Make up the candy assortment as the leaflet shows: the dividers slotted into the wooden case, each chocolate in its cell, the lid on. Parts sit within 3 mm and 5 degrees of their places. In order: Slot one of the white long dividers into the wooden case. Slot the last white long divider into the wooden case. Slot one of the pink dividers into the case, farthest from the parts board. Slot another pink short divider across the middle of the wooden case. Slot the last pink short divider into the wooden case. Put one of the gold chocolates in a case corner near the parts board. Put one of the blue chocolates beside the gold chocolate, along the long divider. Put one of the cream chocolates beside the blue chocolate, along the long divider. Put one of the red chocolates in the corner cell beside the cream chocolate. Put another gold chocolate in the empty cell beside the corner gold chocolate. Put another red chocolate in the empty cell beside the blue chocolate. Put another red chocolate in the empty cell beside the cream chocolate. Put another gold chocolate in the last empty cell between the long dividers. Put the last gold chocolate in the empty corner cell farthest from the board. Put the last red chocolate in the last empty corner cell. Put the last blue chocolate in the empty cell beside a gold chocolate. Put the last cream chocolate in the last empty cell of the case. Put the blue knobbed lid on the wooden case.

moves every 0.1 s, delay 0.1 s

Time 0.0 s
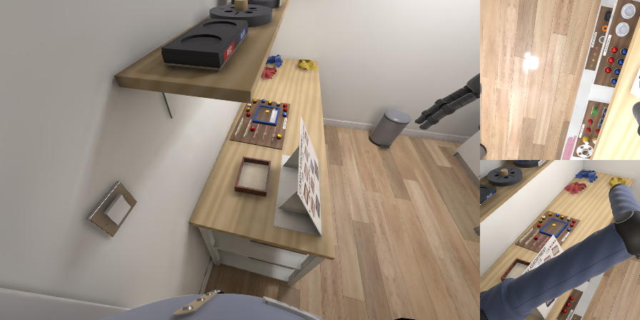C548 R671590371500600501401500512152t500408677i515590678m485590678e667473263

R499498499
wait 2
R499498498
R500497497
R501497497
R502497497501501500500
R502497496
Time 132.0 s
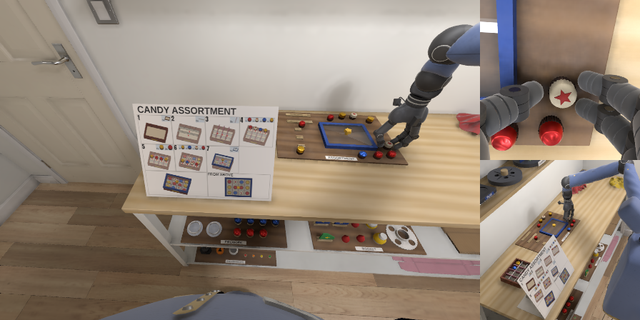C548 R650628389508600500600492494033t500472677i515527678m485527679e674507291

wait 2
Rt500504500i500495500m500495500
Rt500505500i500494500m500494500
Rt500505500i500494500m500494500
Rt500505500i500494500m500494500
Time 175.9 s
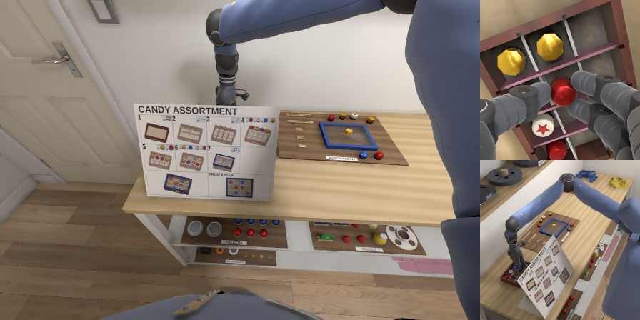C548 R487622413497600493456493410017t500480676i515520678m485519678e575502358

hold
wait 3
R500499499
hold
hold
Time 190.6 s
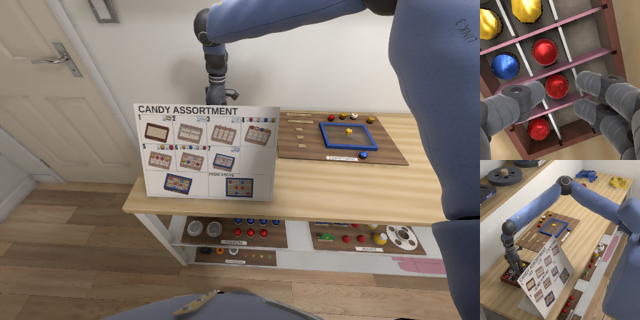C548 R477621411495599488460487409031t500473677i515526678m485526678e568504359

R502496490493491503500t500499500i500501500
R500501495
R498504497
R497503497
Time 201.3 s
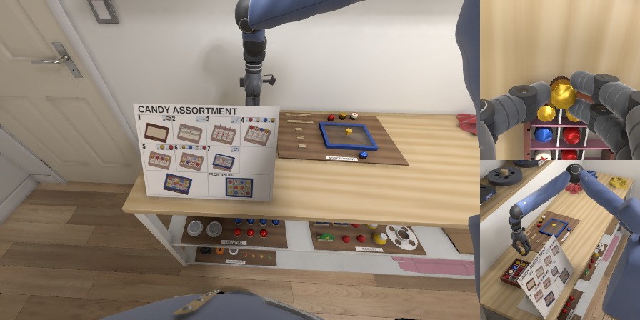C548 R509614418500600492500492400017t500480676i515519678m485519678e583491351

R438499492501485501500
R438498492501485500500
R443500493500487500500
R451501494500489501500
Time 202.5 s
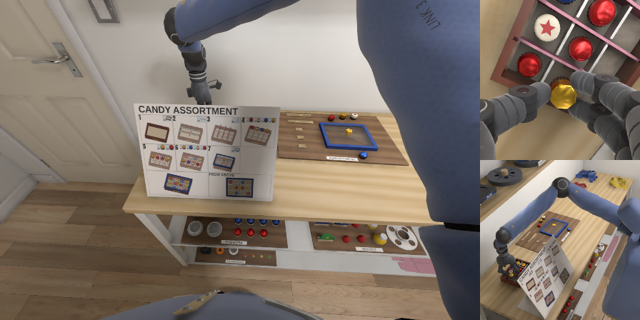C548 R464619413503600493539492408017t500480676i515519678m485519678e545494355

hold
hold
R500499499
R501499499
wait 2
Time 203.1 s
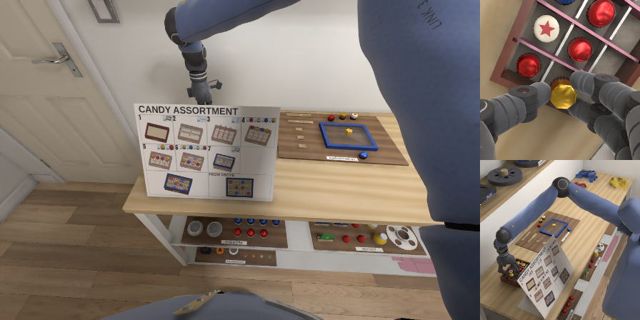C548 R465619413503600493539492408017t500480676i515519678m485519678e545494355

hold
R499502499500501500500
R499505500501502500500
R500506500
R500505499
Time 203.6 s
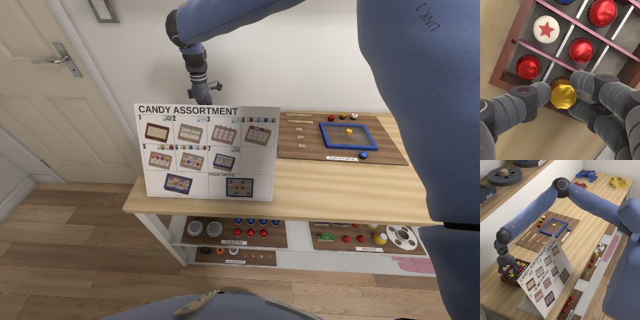C548 R464621414503600494538493408017t500480676i515519678m485519678e546495356

R499503499
R499502499
hold
hold
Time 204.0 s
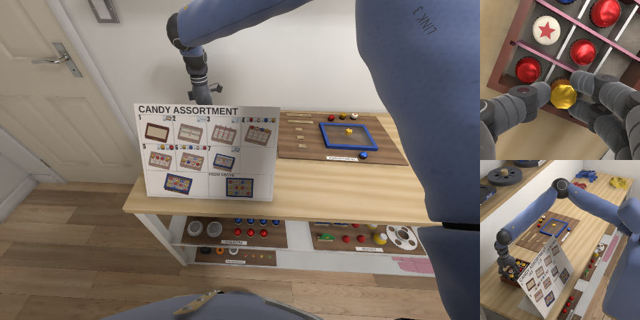C548 R465622414503600494538493408017t500480676i515519678m485519678e546497356

hold
Rt500504499i500497499m500497499
Rt500499500i500499500m500499500
Rt500499500i500502500m500502500
Rt500498500i500503500m500503500
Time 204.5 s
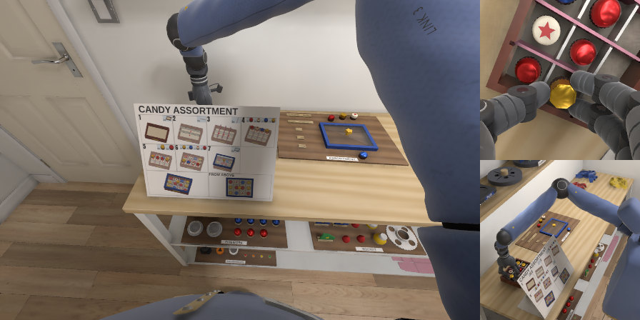C548 R465622414503600494538493408019t500478677i515520678m485520678e546497356

Ri500502500
hold
hold
hold
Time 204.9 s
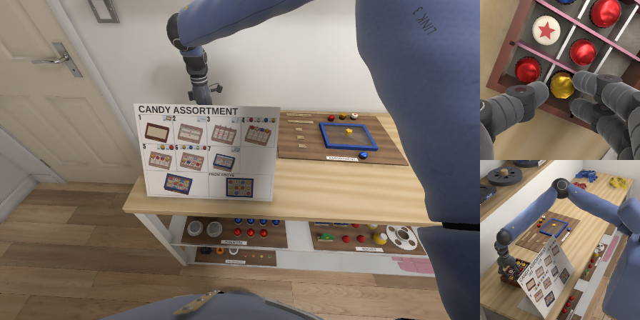C548 R465622414503600494538493408023t500477677i515522678m485522678e546497356

R499498499t500495500i500505500m500504500
R500496499499501499500
R506494496496501498500m500504500
R512493493493500497500e492497498
R515494492492500496500
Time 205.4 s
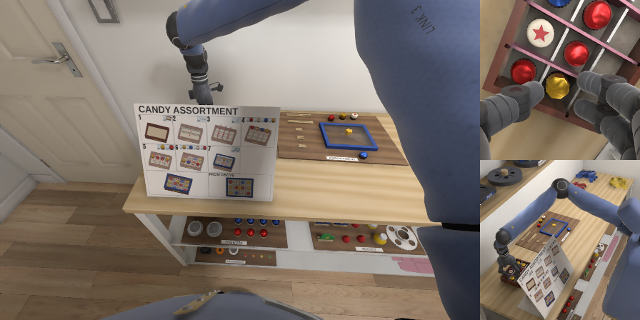C548 R466621412504599490537489408032t500472677i515526678m485526678e545496356

R514495493492500496500
R509500495
R502504498
R499504497
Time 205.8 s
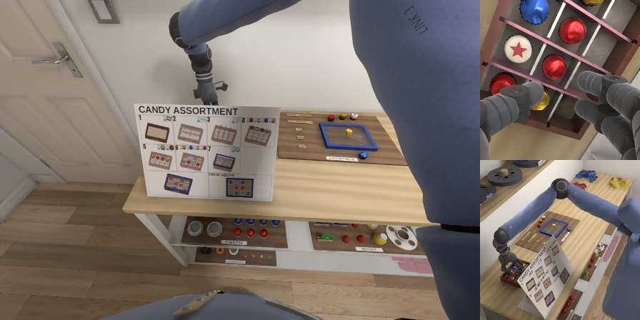C548 R472621410508598481536479409032t500472677i515527678m485527678e542495355

R497501497
R497500497
R497499497
hold
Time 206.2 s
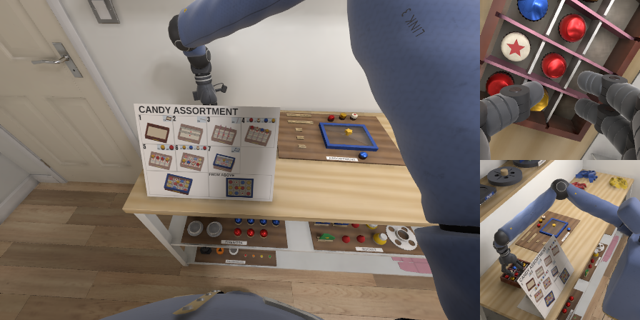C548 R471622409508598481536479409032t500472677i515527678m485527678e542496355

R499498499
R501494500
R502489501
R501491500
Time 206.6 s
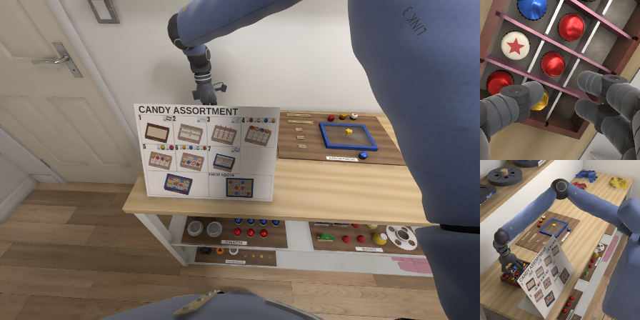C548 R471620409508598481536479409032t500472677i515527678m485527678e542496355

hold
hold
hold
R505493500500504500500
R513488502500508500500
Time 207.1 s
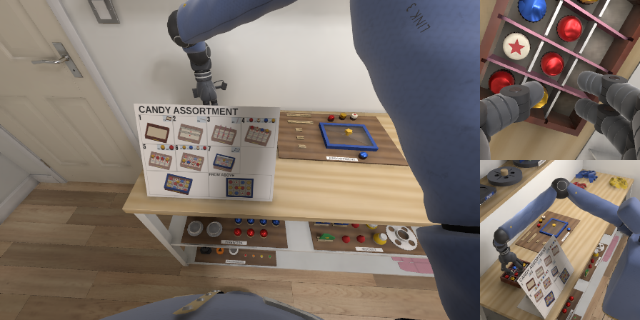C548 R471619409508598481536479409032t500472677i515527678m485527678e542494355

R526489505500513500500
R538495507501518500500
R550498509501522500500
R558498510501525500500
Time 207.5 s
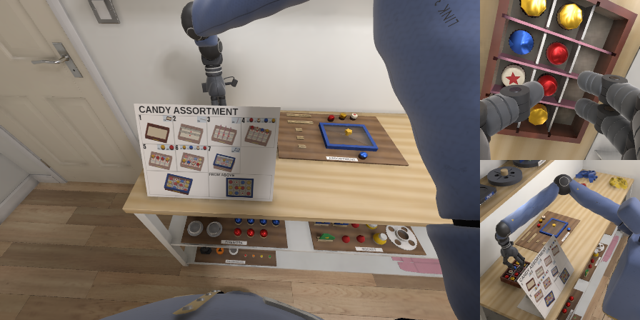C548 R482616412504598481518480404032t500472677i515527678m485527678e555494356

R560499510501527500500e563509498
R559499510501527500500e560510495
R558498510502526499500e557511493
R558499510502526499500e553511491
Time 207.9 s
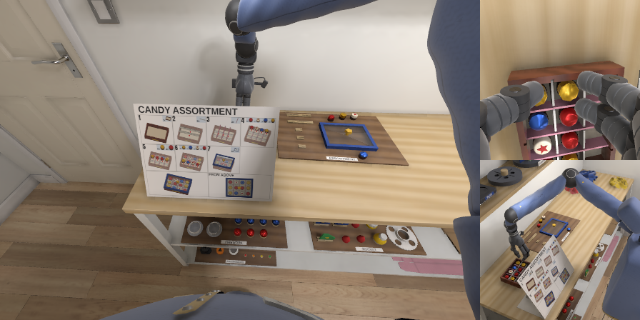C548 R507615416496598482479482404032t500472677i515527678m485527678e583497354

R558499511501527499500e550511489
R558499511501527499500e548513488
R559498511501526499500e546512486
R559499510501526498500e542511485
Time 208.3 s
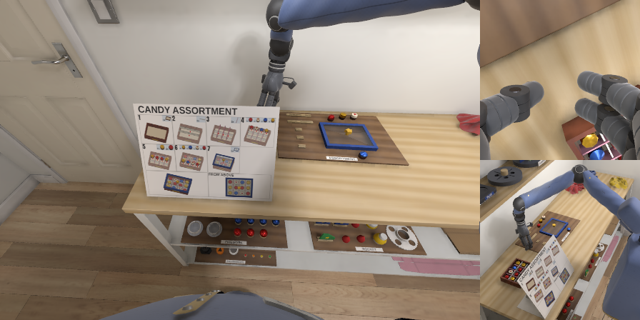C548 R533615421491599487443484420032t500472677i515527678m485527678e607501348

R558499510501526498500e538511485
R558499510501527498500e536510484
R558498510501527498500
R558498511501527498500
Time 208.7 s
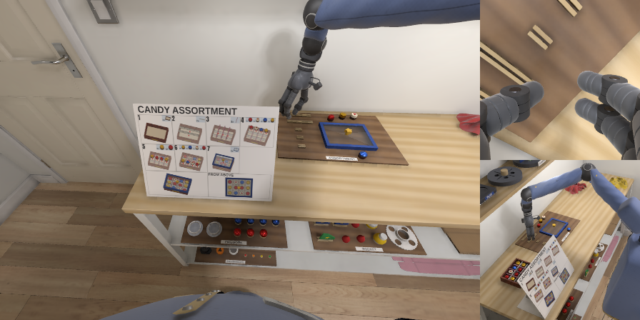C548 R559615426488599493415486449032t500472677i515527678m485527678e625505341

R558498511501526498500
R557498510501526498500e523509487
R557498510501527498500e520507488
R558498510500527498500
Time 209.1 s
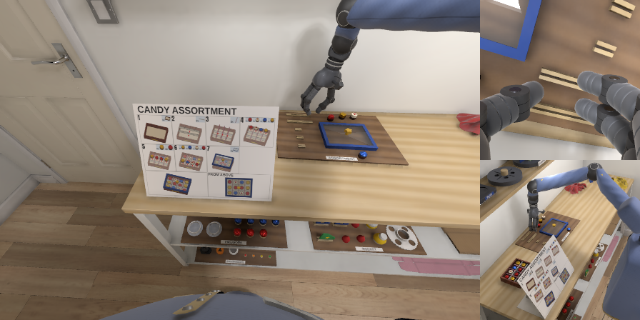C548 R585615431488599498402488487032t500472677i515527678m485527678e638509333

R558499511500526497500
R557500511500526497500e507501494
R548500508500523498500e503497496
R539500507500519498500e502503499
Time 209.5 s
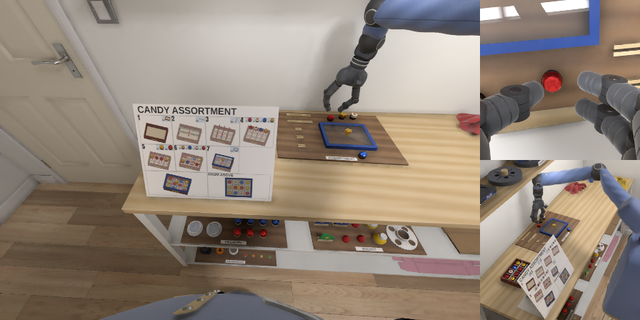C548 R611616436490599502404490527032t500472677i515527678m485527678e644511329

R527505505500514498500
R516509503500510498500
R507508501501506499500
R502505499501503499500
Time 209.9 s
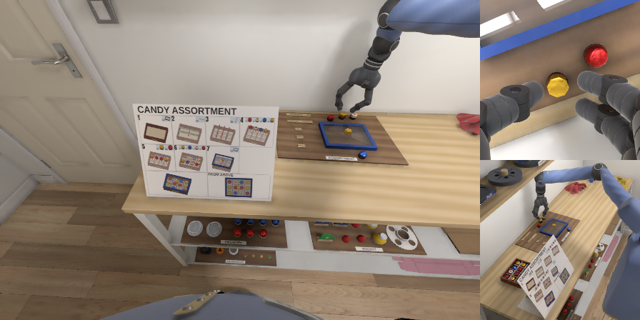C548 R624618439493600504413492549032t500472677i515527678m485527678e646512328

R500502498
hold
hold
hold
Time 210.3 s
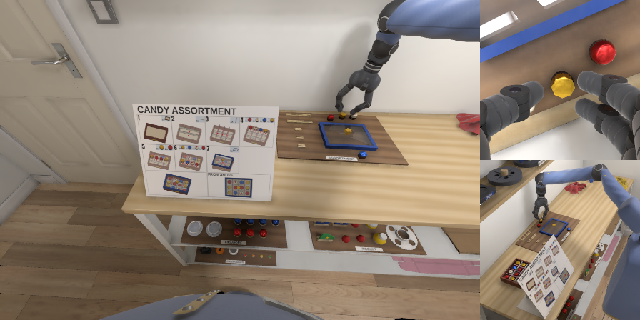C548 R625620439493600505414492551032t500472677i515527678m485527678e647514328

hold
R498498499
hold
R498498499
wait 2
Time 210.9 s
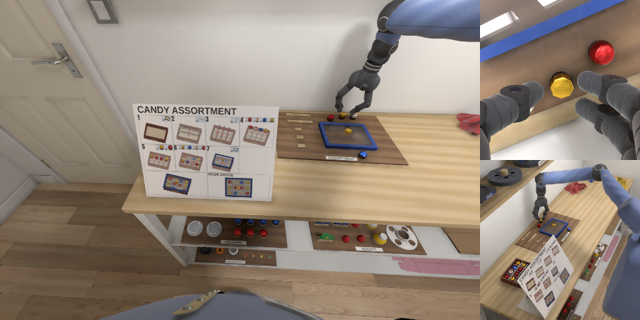C548 R625620439493600505414492551032t500472677i515527678m485527678e647514328

R499503501
R499509503
R499513502
R499512501
R500509500500500501500
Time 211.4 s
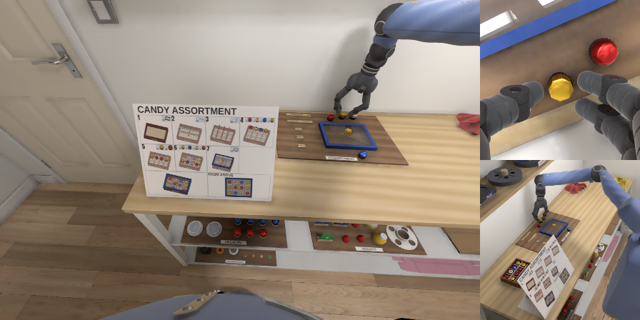C548 R625624440493600504414492551032t500472677i515527678m485527678e646516329

R499507499
R499503499
R499500499
R499499499
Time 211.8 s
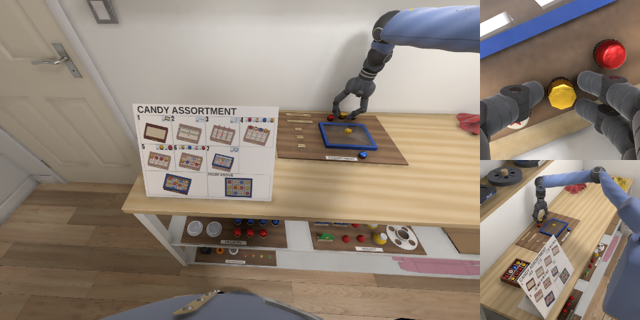C548 R625628440492600504414491551032t500472677i515527678m485527678e646519330

hold
hold
hold
Rt500506500i500494500m500495500
hold
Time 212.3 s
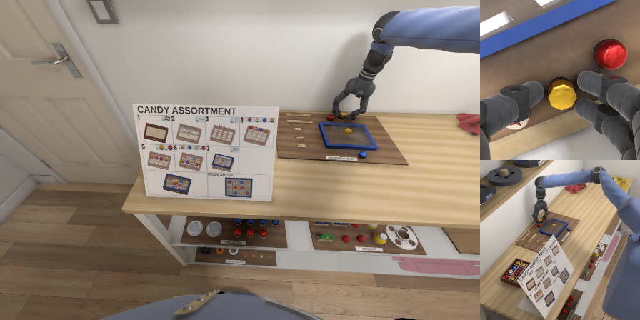C548 R625628440492600504414491551032t500472677i515527678m485527678e646519330

Rt500506500i500494500m500495500
Rt500506500i500494500m500495500
Rt500506500i500494500m500495500
Rt500502499i500498499m500499499
Rt500504498i500496498m500497499
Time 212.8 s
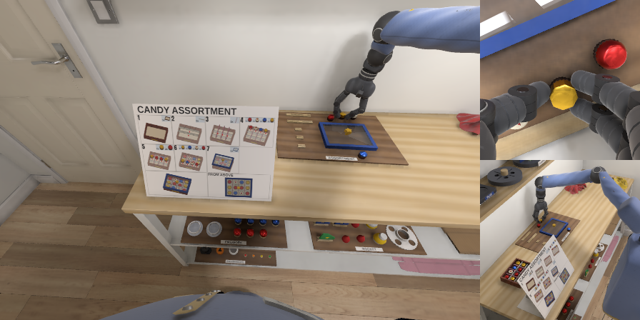C548 R625628440492600504414491551019t500479678i515520679m485521679e646519330

Rt500508496i500494497m500495498
Rt500510496i500493497m500493498
hold
R499493499i500493498
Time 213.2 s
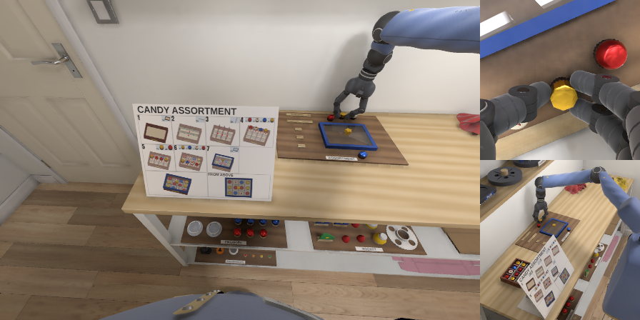C548 R625628440492600504414491551018t500480676i515519678m485521678e646519330

R499484499
R495474498500497499500
R487467497500493499500e491482501
R472470493500487500500e489480502
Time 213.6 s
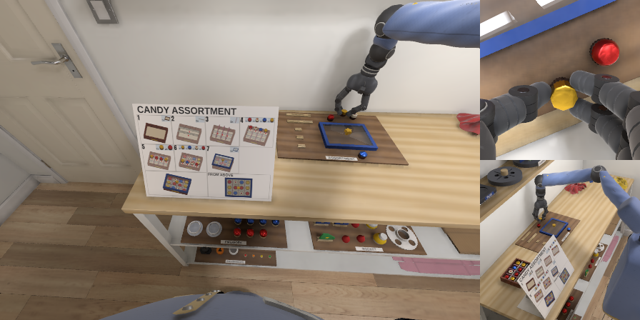C548 R624623440493600504413492549017t500480676i515519678m485521678e646516329

R454479489500482500500
R442490486500479500500
R439496485499479500500
R440499485499479500500e482494512
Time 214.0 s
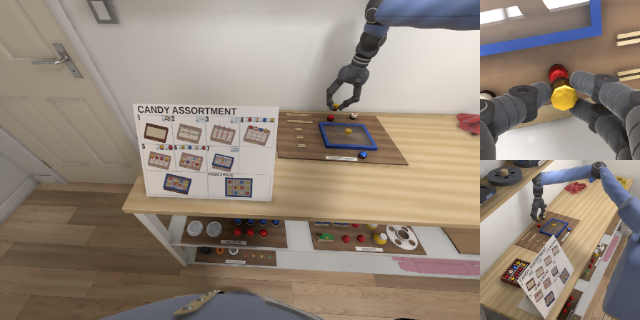C548 R607614436492600503404492526017t500480676i515519678m485521678e642508329

R439499485500479501500e480491512
R439498485500479501500e479493513
R439497485500479500500
R439498485499479500500
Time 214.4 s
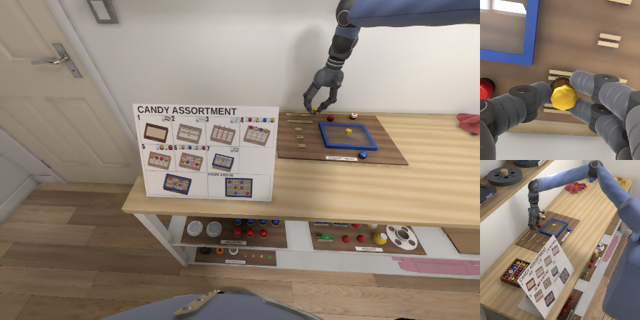C548 R580614430492600500400492495017t500480676i515519678m485521678e635503334

R439499485499479501500
R439499485500478501500e470493515
R439498485500479501500
R438498485500479501500
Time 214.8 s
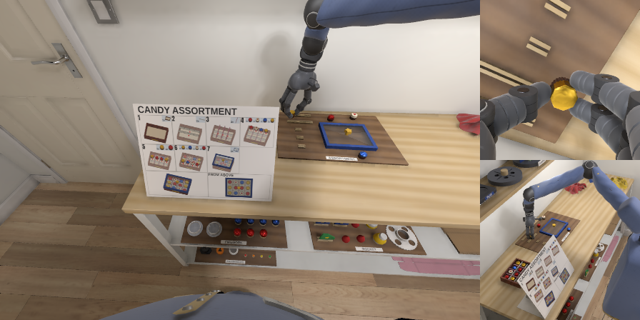C548 R554614424493600497407493463017t500480676i515519678m485521678e623500340

R439499485500479500500
R439499485500479500500e460495516
R439498485500479501500e459494514
R439498485500479501500e458495513
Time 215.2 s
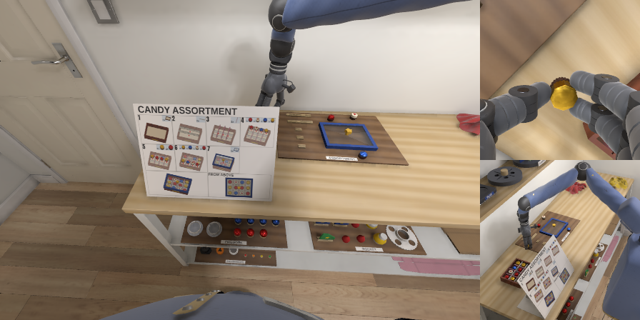C548 R528614418495600495424493436017t500480676i515519678m485521678e607497347

R439498485500479501500e455497513
R439498485500479500500e453497512
R440499485500479500500e452497510
R439499485500479501500e450497508
